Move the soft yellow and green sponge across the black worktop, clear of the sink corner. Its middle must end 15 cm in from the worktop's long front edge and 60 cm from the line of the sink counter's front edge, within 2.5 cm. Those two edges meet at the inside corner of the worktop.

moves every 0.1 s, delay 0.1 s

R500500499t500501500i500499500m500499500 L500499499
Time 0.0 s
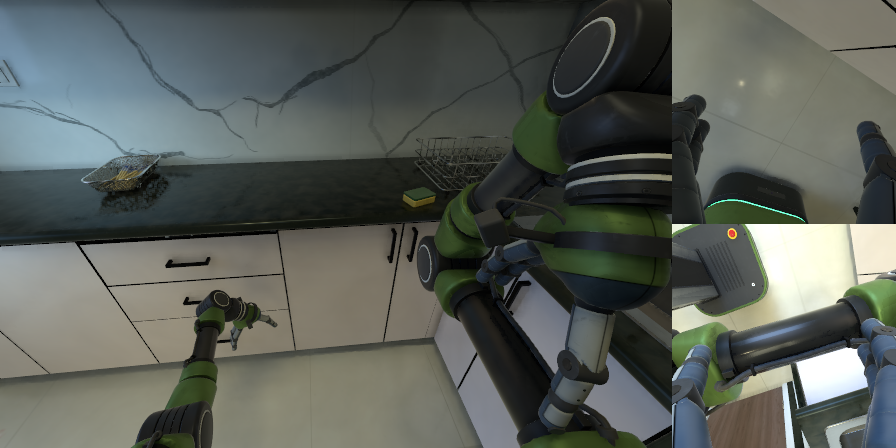C533 R548558292494600508515493599126t500425646i512574647m488574647e553579340 L428710392502600510587493548126t500575645i512426647m488426647e431642294

R499498499499501502500t500505500i500495500m500495500
R496494500498503505500
R493489503497506509500t500502500i500500499m500500499
R490484507496509514500t500510503i500493502m500493502
R488480512496511518500t500501500i500499500m500499500
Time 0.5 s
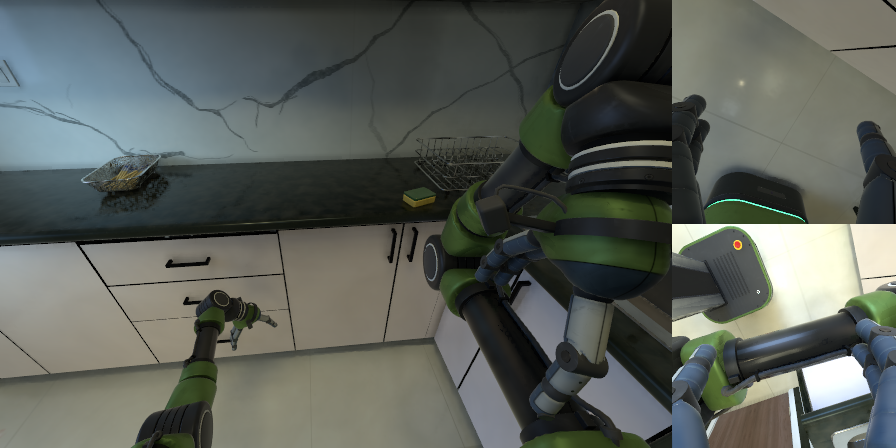C533 R546556293488599506520497598123t500430646i512570647m488570647e556579340 L428710392502600510587493548126t500575645i512426647m488426647e431642294

R488478516496513520500t500510502i500492502m500492502
R488477521497513520500t500516502i500487502m500487502
R489478526497514520500t500496498i500502499m500502499
R491479532498514520500
R494482539500515520500t500488497
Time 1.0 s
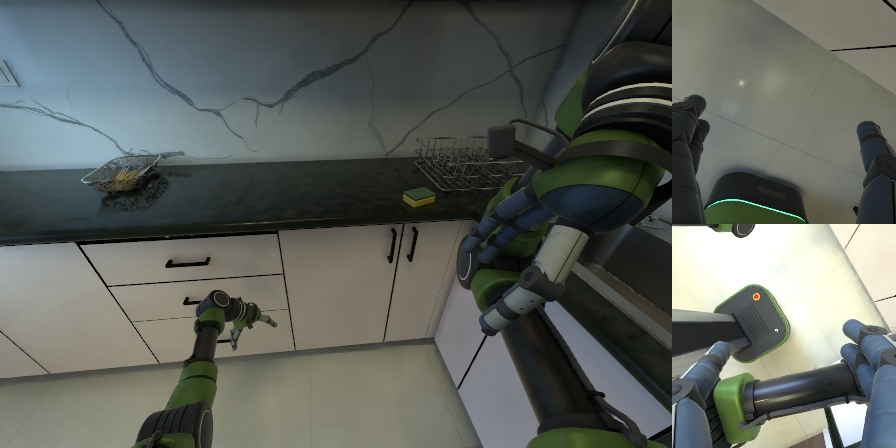C533 R540546301461592505537511592105t500439648i512561648m488561648e571579338 L428710392502600510587493548126t500575645i512426647m488426647e431642294

R497485546501516519500
R499488551502516519500
R501491557503517518500
R503494562504517517500
R506497566505517516500
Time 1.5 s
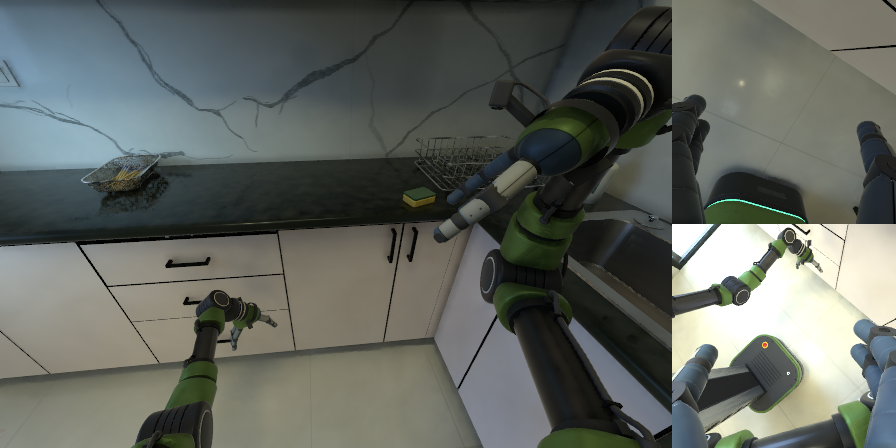C533 R538541323440578517553522582119t500431646i512567647m488567647e583585334 L428710392502600510587493548126t500575645i512426647m488426647e431642294

R508500568506517515500
R511503568506516513500
R512506567506515511500
R514509567506515509500
R515512566506514507500
